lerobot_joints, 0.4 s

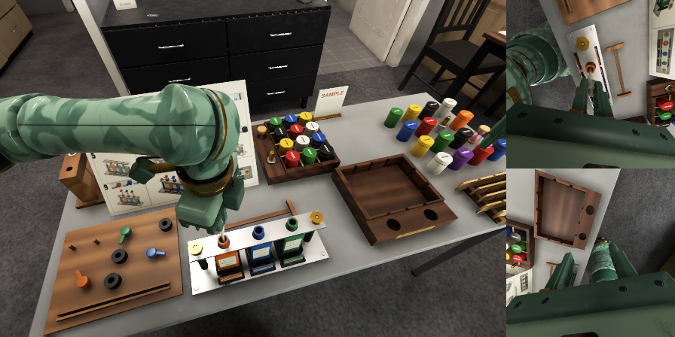R joints 132 78 -114 109 -121 118 -145, 416 -424 310, 1 1 -100, -71 -71 -1, 59. L joints 87 24 -82 126 126 -122 -143, 339 59 222, 0 0 -100, 96 -26 0, 11. Torso joints 312. Base. Head 0 51. Camera 152 0 592, 63 0 -78, 0 -100 0
{"right_j1.pos": 131.6, "right_j2.pos": 78.4, "right_j3.pos": -113.7, "right_j4.pos": 109.1, "right_j5.pos": -120.8, "right_j6.pos": 118.2, "right_j7.pos": -144.9, "right_grip.pos": 54, "left_j1.pos": 87.4, "left_j2.pos": 24.4, "left_j3.pos": -81.9, "left_j4.pos": 126.0, "left_j5.pos": 126.4, "left_j6.pos": -122.4, "left_j7.pos": -142.6, "left_grip.pos": 10, "t1.pos": 312.4, "forward.pos": 0.0, "left.pos": 0.0, "turn_left.pos": 0.0, "pan.pos": -0.1, "tilt.pos": 50.9}

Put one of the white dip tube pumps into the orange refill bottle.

{"right_j1.pos": 131.6, "right_j2.pos": 78.4, "right_j3.pos": -113.7, "right_j4.pos": 109.1, "right_j5.pos": -120.8, "right_j6.pos": 118.2, "right_j7.pos": -144.9, "right_grip.pos": 54, "left_j1.pos": 79.0, "left_j2.pos": 24.7, "left_j3.pos": -83.9, "left_j4.pos": 124.9, "left_j5.pos": 116.1, "left_j6.pos": -121.5, "left_j7.pos": -145.5, "left_grip.pos": 0, "t1.pos": 312.4, "forward.pos": 0.0, "left.pos": 0.1, "turn_left.pos": 0.0, "pan.pos": -0.1, "tilt.pos": 51.0}
